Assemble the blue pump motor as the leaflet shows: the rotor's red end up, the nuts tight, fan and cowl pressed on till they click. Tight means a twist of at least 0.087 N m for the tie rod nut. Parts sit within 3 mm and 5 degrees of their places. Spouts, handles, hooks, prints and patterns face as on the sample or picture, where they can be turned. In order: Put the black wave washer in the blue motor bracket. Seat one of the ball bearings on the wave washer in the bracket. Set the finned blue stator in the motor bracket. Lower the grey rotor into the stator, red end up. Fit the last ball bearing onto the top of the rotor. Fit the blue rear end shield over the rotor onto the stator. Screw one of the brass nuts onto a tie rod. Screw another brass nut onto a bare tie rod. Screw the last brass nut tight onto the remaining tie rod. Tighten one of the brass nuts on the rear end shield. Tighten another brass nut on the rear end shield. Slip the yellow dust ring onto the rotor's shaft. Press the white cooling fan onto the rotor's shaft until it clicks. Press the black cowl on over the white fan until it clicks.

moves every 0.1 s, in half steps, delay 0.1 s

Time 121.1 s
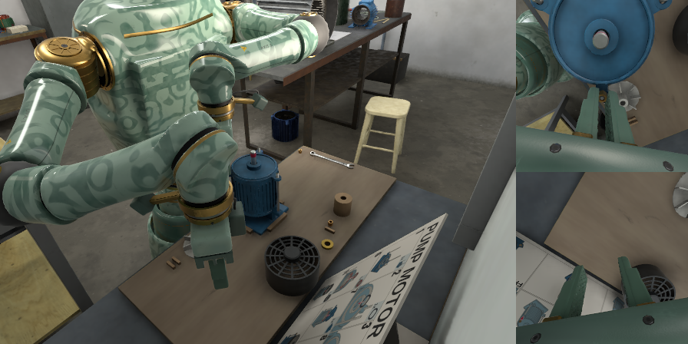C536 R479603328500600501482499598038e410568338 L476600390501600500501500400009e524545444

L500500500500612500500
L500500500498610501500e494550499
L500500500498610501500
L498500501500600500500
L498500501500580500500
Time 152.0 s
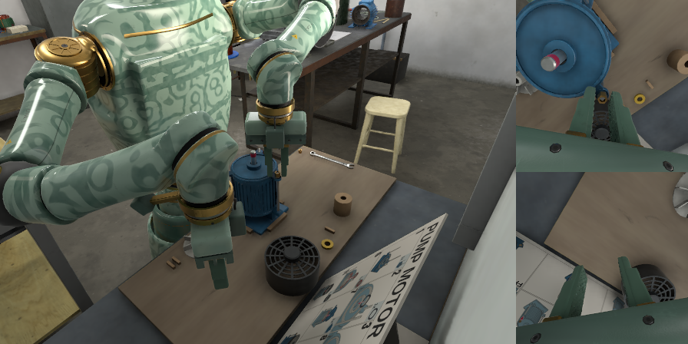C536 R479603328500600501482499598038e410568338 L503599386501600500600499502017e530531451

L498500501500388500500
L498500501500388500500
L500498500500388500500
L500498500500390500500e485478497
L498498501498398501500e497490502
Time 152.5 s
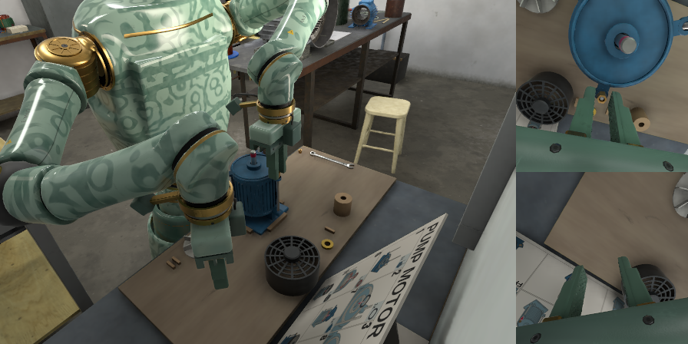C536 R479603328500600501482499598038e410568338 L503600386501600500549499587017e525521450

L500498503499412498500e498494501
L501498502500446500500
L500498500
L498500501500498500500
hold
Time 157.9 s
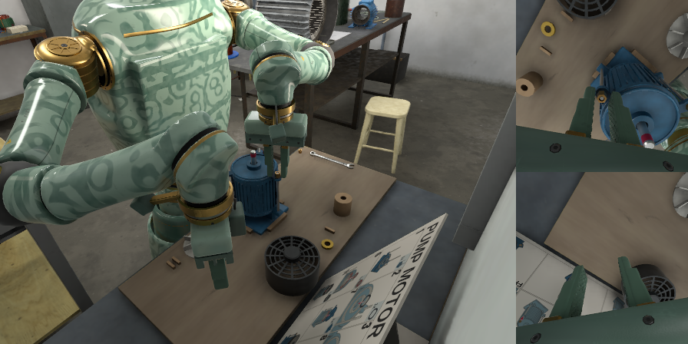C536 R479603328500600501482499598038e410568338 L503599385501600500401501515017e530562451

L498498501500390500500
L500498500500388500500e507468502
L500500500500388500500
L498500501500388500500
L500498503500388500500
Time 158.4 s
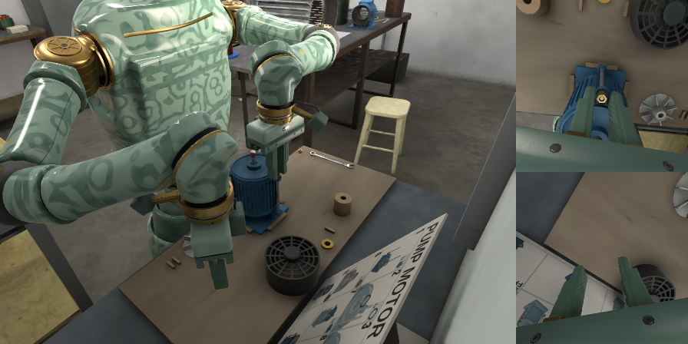C536 R479603328500600501482499598038e410568338 L503600385501600500436500423017e532553451

L500498503500388500500
L500498500500388500500
L500498500502388499500
L498498501502388499500
L498498501500388500500
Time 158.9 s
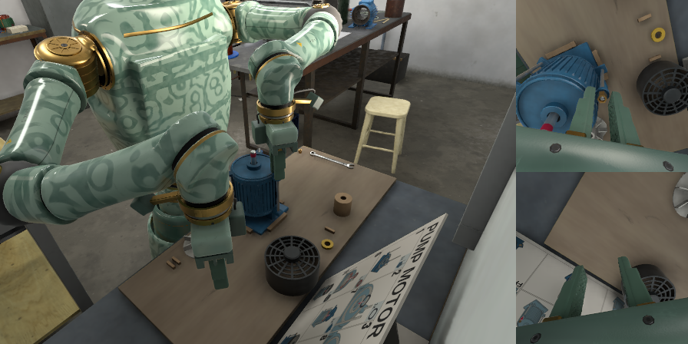C536 R479603328500600501482499598038e410568338 L503600386501600500533500406017e533543452

L498498501500388500500
L498498501500388500500
L500498500500388500500
L500500500500388500500
L498500501500388500500
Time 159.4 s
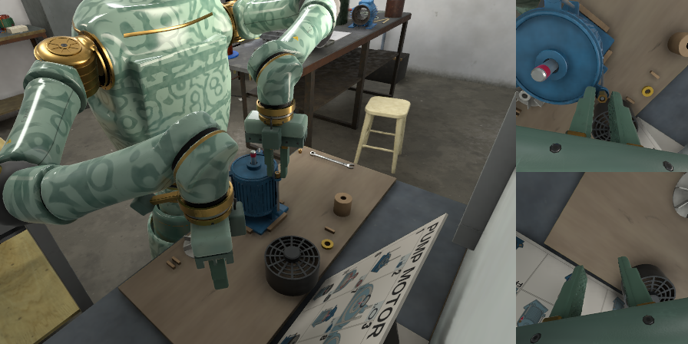C536 R479603328500600501482499598038e410568338 L503600385501600500598499481017e531533451

L498498501500388500500
L498498501500388500500
L500498500500390500500
L501498502500388500500
L498498501499390498500e487478500
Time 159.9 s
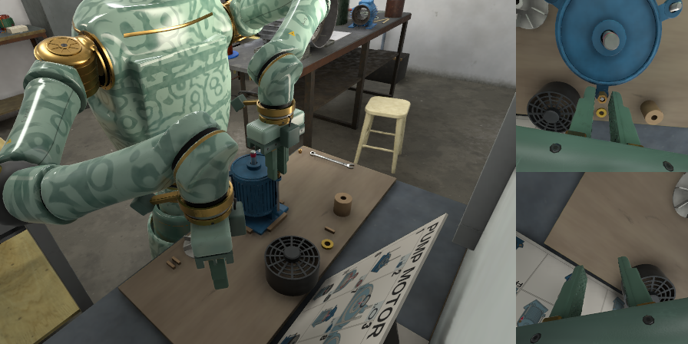C536 R479603328500600501482499598038e410568338 L503600386501600500566499575017e526523451

L498498501499398498500e497492502
L498500501500412500500
L501498502500446500500
L500498500500480500500
hold
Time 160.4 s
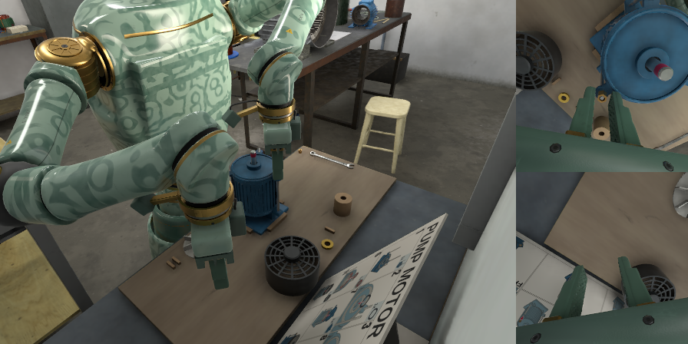C536 R479603328500600501482499598038e410568338 L503600386501600500499500600017e523519450

hold
L498498501500502500491
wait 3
L498498501500500500497
L498498501500500500507
L498498501500506500500
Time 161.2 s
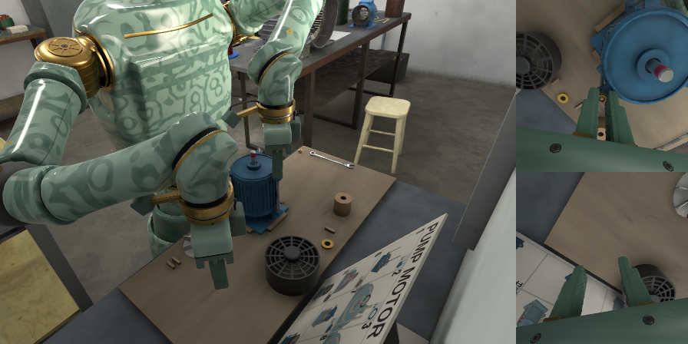C536 R479603328500600501482499598038e410568338 L503600386501600500499500600009e523519450

L498498501500538500500
L498498501500574500500
L498498501500598500500
L498498501500608503500
L498498501500612503500
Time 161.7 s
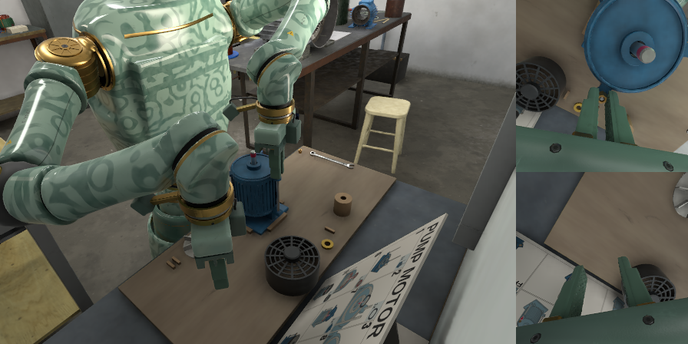C536 R479603328500600501482499598038e410568338 L503600386502600500544499590009e526524451

L498498501500612500500
L498500501500612500500
L498500501500612500500
L498500501501612502500
L498500501501612502500
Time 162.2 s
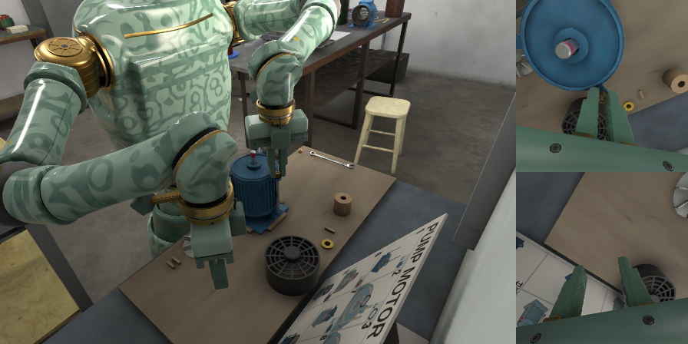C536 R479603328500600501482499598038e410568338 L503600386501600500600499507009e531535452

L498500501500612500500
L498500501498612501500
L498500501498612501500
L498500501500612500500
L498500501500612500500
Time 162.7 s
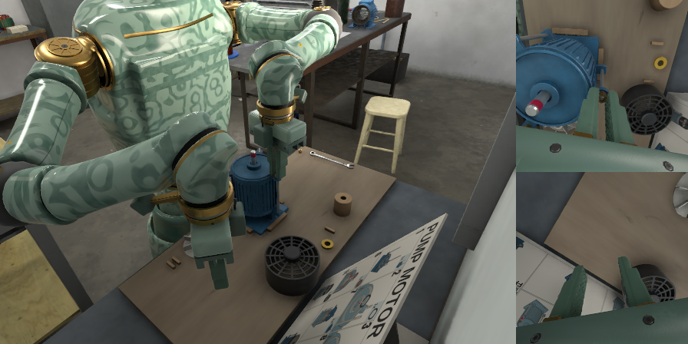C536 R479603328500600501482499598038e410568338 L503600385501600500557499418009e533545452

L498500501500612500500
L497500502501612502500
L497500502501610502500
L497500502500604500500
L497500502498592501500
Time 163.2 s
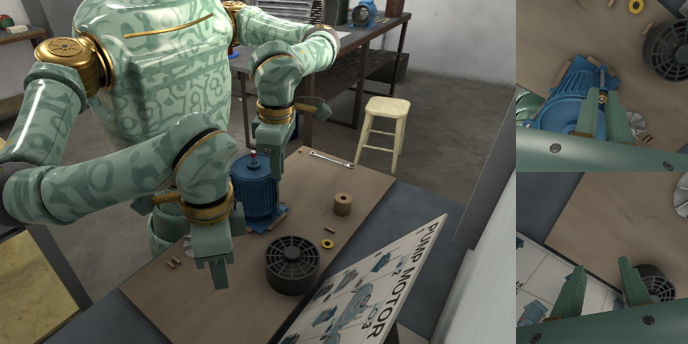C536 R479603328500600501482499598038e410568338 L503600385501600500458501409009e532554451

L497500502498556501500
L497500502501520502500
hold
L497500502500500500500
hold
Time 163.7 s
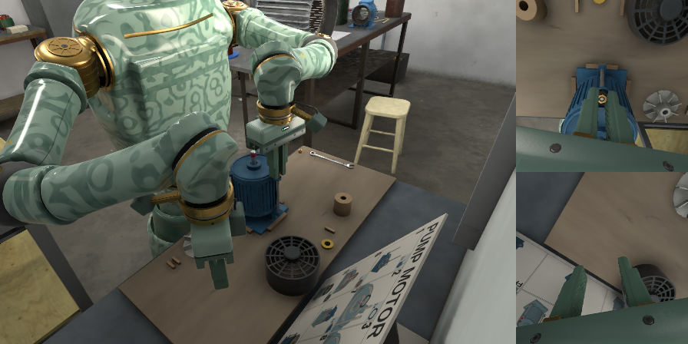C536 R479603328500600501482499598038e410568338 L503600385501600500423501436009e531558451

hold
L498500501501498502510
hold
hold
L500498503
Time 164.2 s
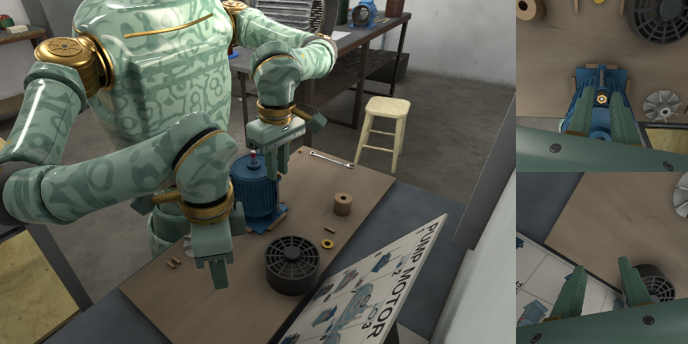C536 R479603328500600501482499598038e410568338 L503600385500600500423500436019e531559451

hold
hold
hold
L498490501500500500503
L500478503500498500500
L501462512500490500500
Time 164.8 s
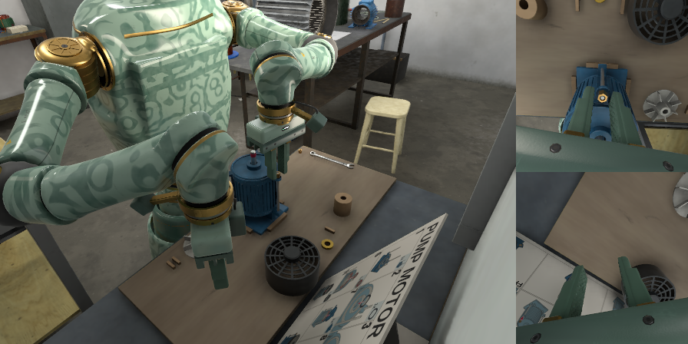C536 R479603328500600501482499598038e410568338 L503599386500600500424500435019e532558451

L506452523500482500500
L510460543500466500500
L516480563500450500500
L521506582502434499500
L524526596502424499500e551492579
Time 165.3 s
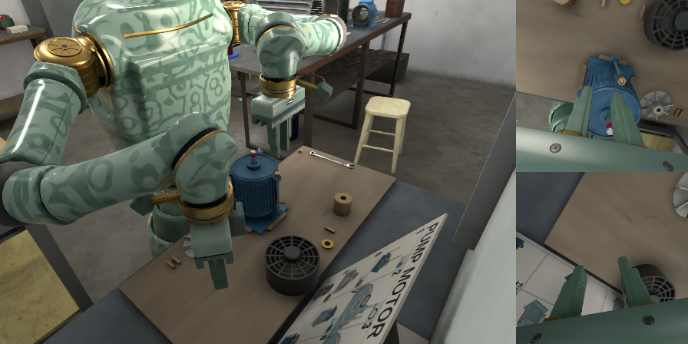C536 R479603328500600501482499598038e410568338 L506590394501600499442500419022e539548458

L525540600501422502500
L525548597501424502500
L525552597503424500500
L524552596503422500500
L524552596502422499500
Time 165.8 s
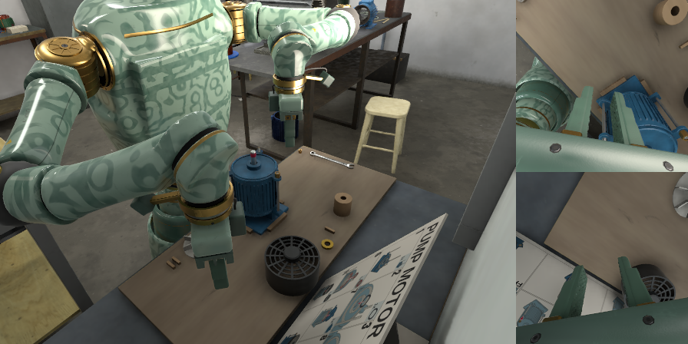C536 R479603328500600501482499598038e410568338 L513601419501600499507499400022e551548481

L524552596500424500500
L522552597501426502500e510524601
L524552596503426500500e503526602
L524554593502426499500
L522554587502430499500
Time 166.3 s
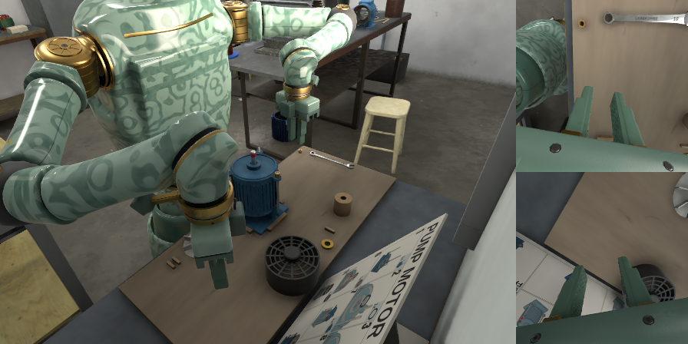C536 R479603328500600501482499598038e410568338 L519615444501600499571499429022e555553507

L517552573500442500500
L512546554500458500500
L507534532500474500500
L504522515500488500500
L502512506
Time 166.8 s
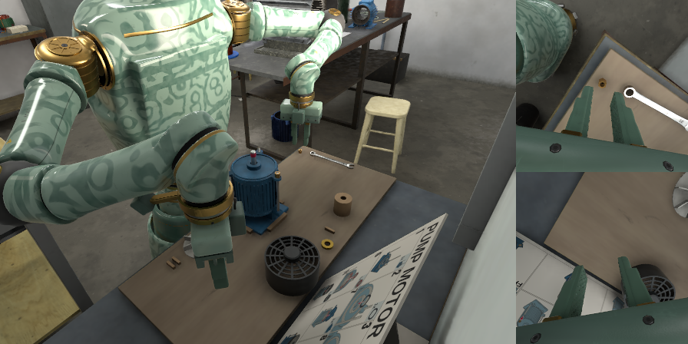C536 R479603329500600501482499598038e410568338 L524627461501600499595499469022e551558527

hold
hold
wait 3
L499498498
hold
L500498500500498500500
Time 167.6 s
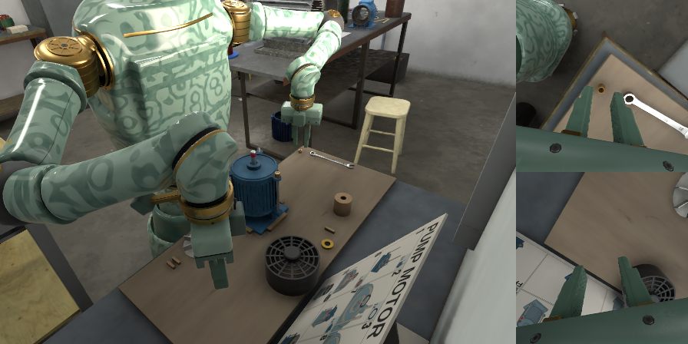C536 R479603328500600501482499598038e410568338 L524629462501600499596499470022e551559528

hold
L500500500
hold
L498504501
L498508501
L498516501
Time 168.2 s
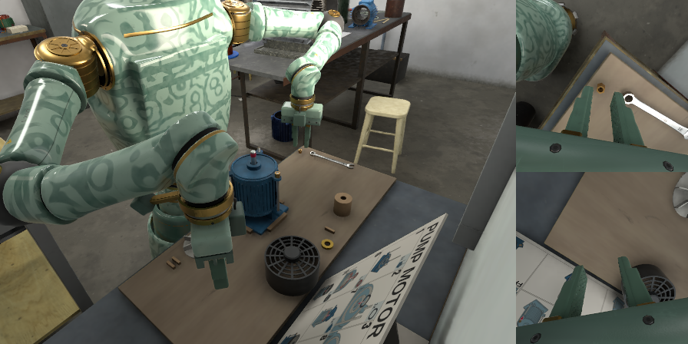C536 R479603328500600501482499598038e410568338 L524629462501600499596499471022e551559527

L498522501
L498520501
L498512501
hold
L500500500
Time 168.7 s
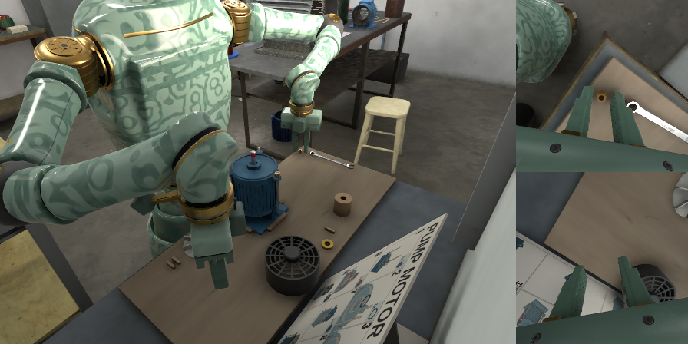C536 R479603328500600501482499598038e410568338 L524634462500600499596499471022e551562527

hold
hold
L500500500499500498486
hold
hold
hold
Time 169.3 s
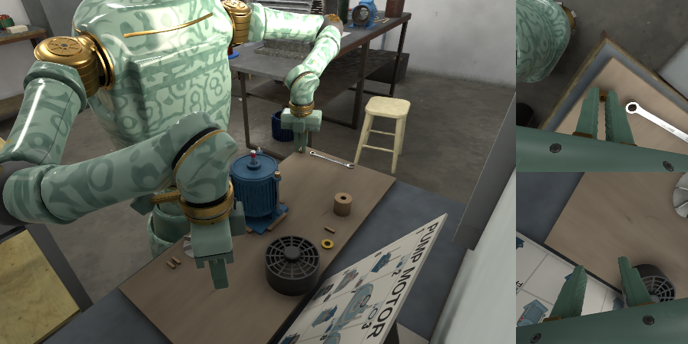C536 R479603328500600501482499598038e410568338 L524634462501600499596498471009e551562527

hold
L498498501500500500497
L498498501500500500507
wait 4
L498492497500498500500
L494480492500492500500
L486466478500482500500
L477454464500470500500
L468444446501456502500
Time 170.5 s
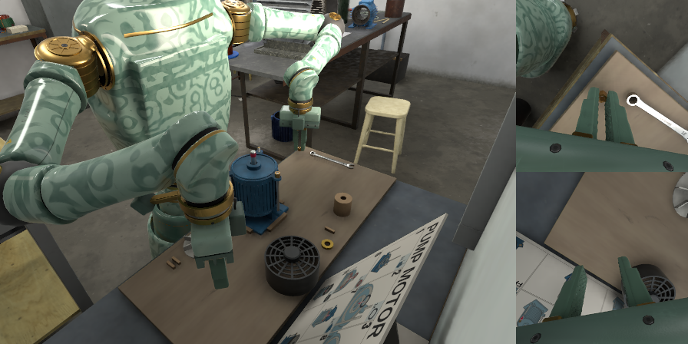C536 R479603329500600501482499598038e410568338 L522630460501600499597498478009e552560524

L461436434501446502500
L456432428500440500500
L455432426500438500500
L455432426500436500500
L455432426498436501500
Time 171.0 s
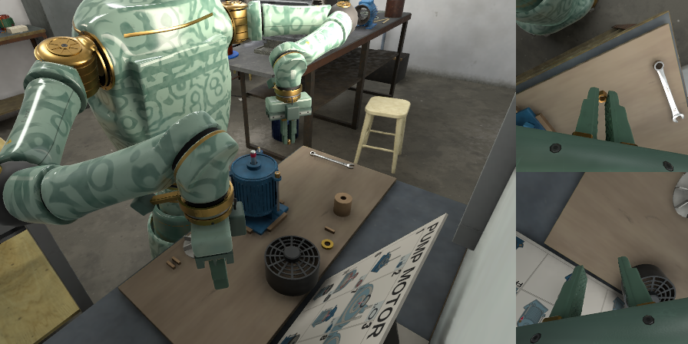C536 R479603328500600501482499598038e410568338 L512613442502600500596499526009e555548500

L454432424498436501500
L454434424498436501500
L455440426498438501500
L457448429498440501500
L465464441500450500500
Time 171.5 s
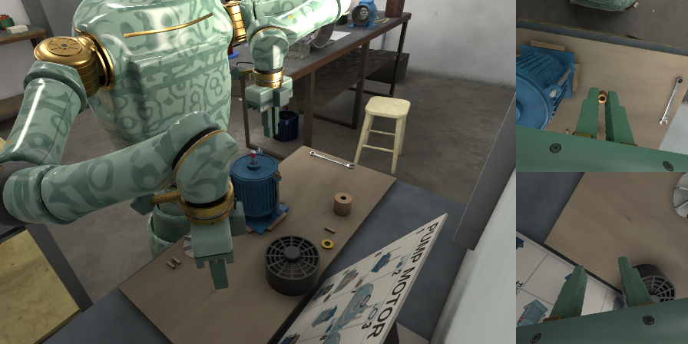C536 R479603328500600501482499598038e410568338 L500596422501600500565499576009e546529476

L472482454500460500500
L483500472500474500500
L492510486497488500500e497510487
hold
hold
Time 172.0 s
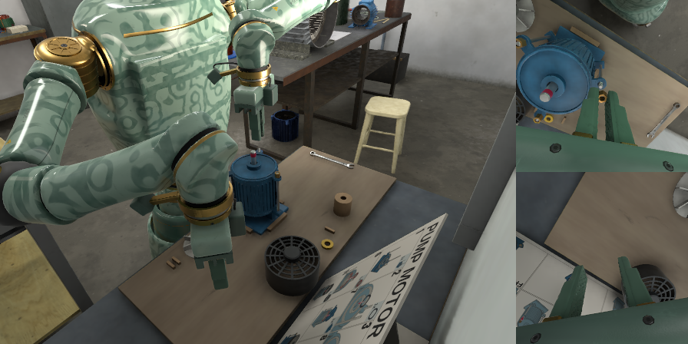C536 R479603328500600501482499598038e410568338 L493592412501600500538499592009e539522466

L498500501500500500500
hold
L500502500
L501508502
L500514500
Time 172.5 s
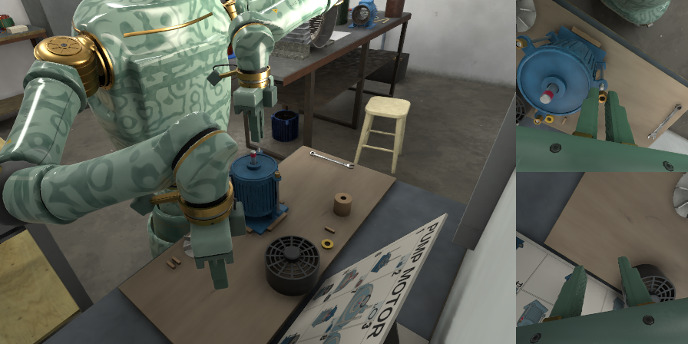C536 R479603328500600501482499598038e410568338 L493593411501600500538500592009e539523466

L500520500
L500522500
L498520501
L498514501
L500508500
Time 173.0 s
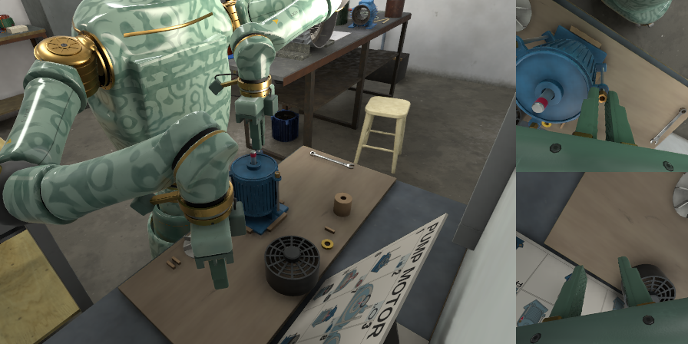C536 R479603328500600501482499598038e410568338 L494598411501600500538500592009e539526465

hold
hold
hold
L500502500500522500500
L500502500500548500500
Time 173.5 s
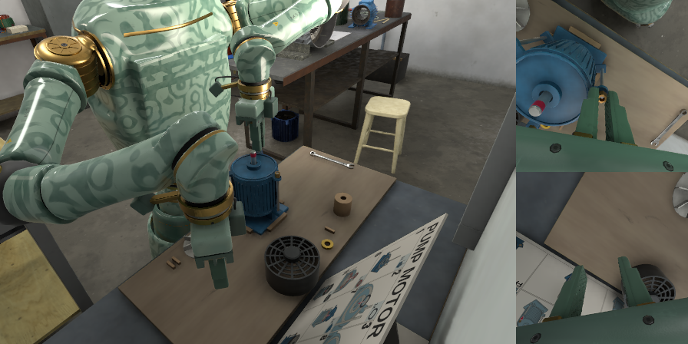C536 R479603329500600501482499598038e410568338 L494599411501600500540500592009e539527464

L500502500500578500500
L500502500500598500500
L500502500500608500500e513554500
L500502500501612502500
L500502500501612502500
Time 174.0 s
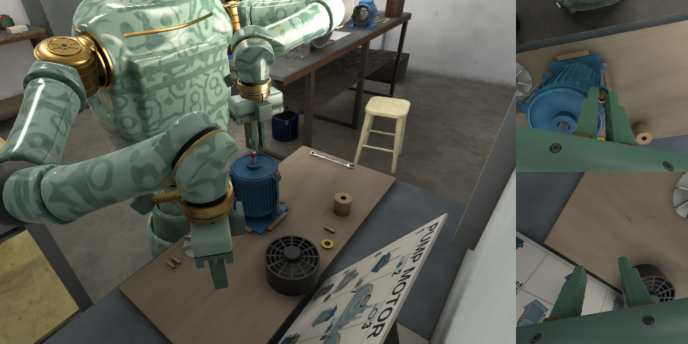C536 R479603328500600501482499598038e410568338 L494599411501600500594499535009e542535464

L498502501500612500500
L498502501500612500500e502550499
L498502501500612500500
L498502501501612502500
L498502501501612502500e498550497
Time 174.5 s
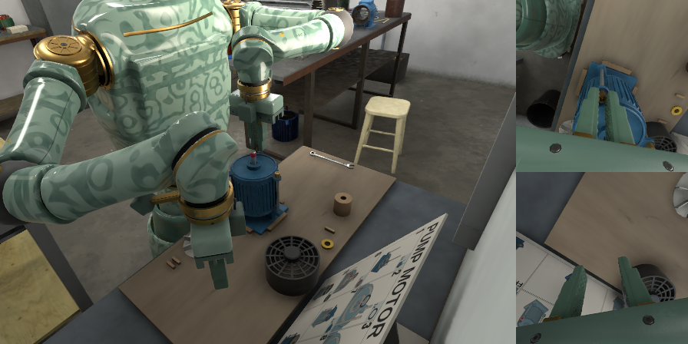C536 R479603328500600501482499598038e410568338 L494599411502600500579498438009e543547464

L498502501501612502500
L498502501498612501500
L498502501498612501500e490550497
L498502501501612502500
L498502501501612502500
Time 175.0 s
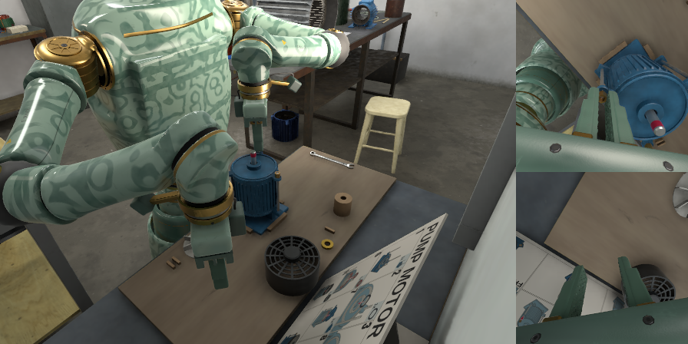C536 R479603328500600501482499598038e410568338 L494599411501600500488500401009e541559463

L498502501500612500500e493528498
L498500501500610500500e496516498
L498500501501610502500e497508500
L498500501501612502500e501500502
L498500501501612502500e501498502
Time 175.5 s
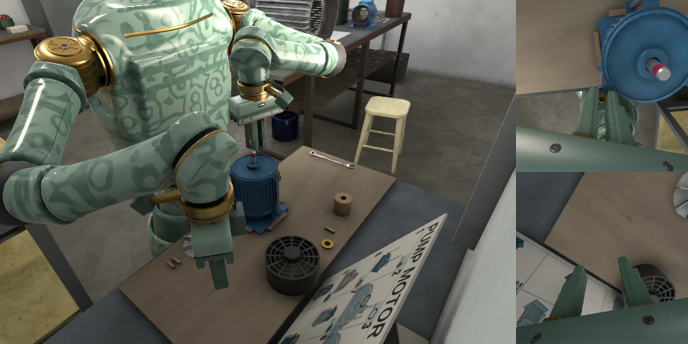C536 R479603328500600501482499598038e410568338 L494599411501600500409501458009e540565463

L500500500501610502500e500502500
L500500500501610502500e500504500
L500500500498610501500e501500502
L500500500498608501500e500504503
L500500500500588500500e498504501
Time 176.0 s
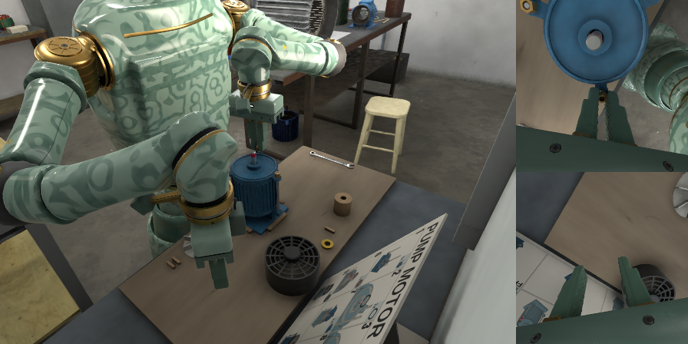C536 R479603328500600501482499598038e410568338 L494599411501600500417501556009e540565463

L500500500500564500500
L500500500500534500500
hold
hold
L500500500500500500510
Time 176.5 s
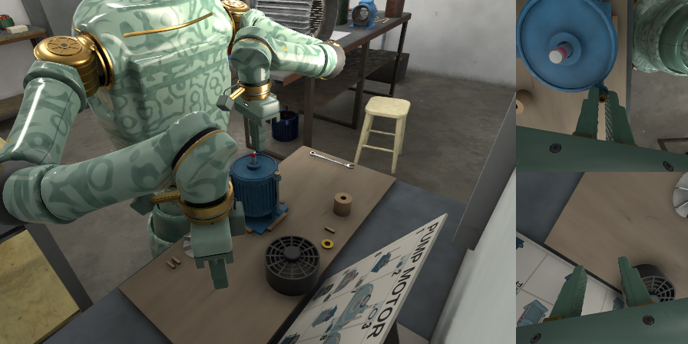C536 R479603328500600501482499598038e410568338 L494599411501600500445501583009e539566463

L500500500500500500508
hold
hold
hold
hold
L498500501500494500500
